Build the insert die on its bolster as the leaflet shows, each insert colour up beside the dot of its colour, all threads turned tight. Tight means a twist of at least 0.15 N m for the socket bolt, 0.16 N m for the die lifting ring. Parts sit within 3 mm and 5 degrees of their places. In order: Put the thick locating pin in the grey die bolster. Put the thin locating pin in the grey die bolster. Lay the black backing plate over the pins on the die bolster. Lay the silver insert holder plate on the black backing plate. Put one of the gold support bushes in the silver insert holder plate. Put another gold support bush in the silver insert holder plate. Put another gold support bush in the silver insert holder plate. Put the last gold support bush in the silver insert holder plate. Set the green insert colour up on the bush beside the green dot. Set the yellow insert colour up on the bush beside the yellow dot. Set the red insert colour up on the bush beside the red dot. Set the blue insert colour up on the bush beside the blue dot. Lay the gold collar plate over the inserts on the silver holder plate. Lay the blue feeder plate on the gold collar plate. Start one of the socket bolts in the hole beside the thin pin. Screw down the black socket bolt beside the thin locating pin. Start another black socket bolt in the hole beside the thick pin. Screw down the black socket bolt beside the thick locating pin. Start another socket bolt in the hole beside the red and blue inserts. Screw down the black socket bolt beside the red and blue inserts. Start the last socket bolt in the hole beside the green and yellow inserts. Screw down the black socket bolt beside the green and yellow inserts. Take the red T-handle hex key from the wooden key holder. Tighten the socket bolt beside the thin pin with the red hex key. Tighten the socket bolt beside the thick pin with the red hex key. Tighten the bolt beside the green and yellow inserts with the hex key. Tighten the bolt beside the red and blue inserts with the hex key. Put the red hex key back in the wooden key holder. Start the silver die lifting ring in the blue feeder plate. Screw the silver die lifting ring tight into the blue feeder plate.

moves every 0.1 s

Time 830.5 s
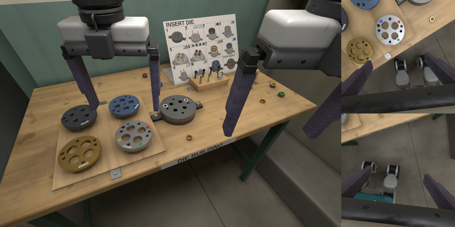C543 R542553295500600500600500497128e611499268 L475560319500600500600500497128e408500286

hold
R500497500 L500497500
R500490500e500491500 L500490500e500491500
R500482500e500482500 L500482500e500482500
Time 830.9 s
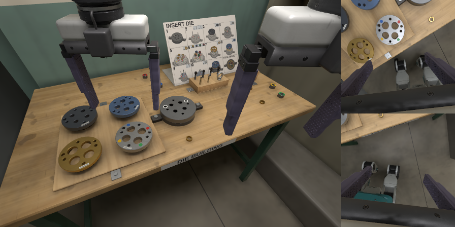C543 R542553295500600500600500497128e611500268 L475559319500600500600500497128e408501286

R500478500e500478500 L500478500e500478500
R500479500e500479500 L500479500e500479500
R500483500e500480500 L500483500e500480500
R500491500e501488500 L500491500e500488500
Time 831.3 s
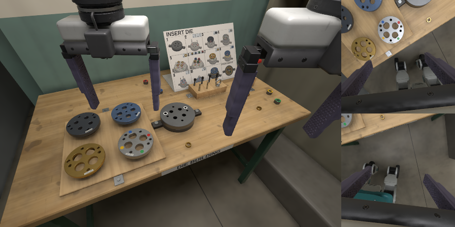C543 R542553295500600500600500497128e611499268 L475560319500600500600500497128e408500286

hold
hold
hold
hold
L500499500
